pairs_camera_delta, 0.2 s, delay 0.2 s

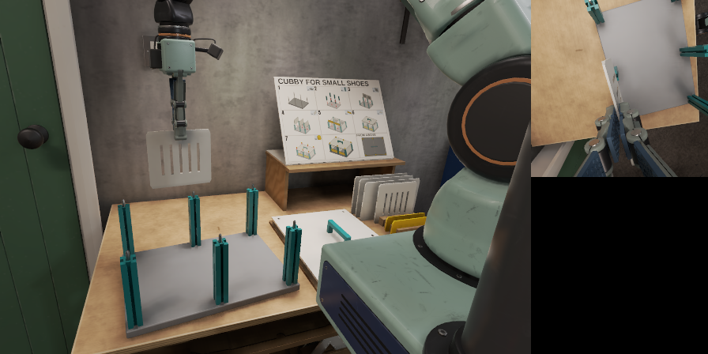R -188 -101 692, -4 95 32, 42 31 -85, 3. Base. Camera 453, 4 -94 -33

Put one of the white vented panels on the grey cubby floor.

position x=-49 y=+7 z=-13 rotation rx=+0.2 ry=-0.1 rz=+0.4 grip=-3 | base forward=+0 left=+0 turn_left=+0.0
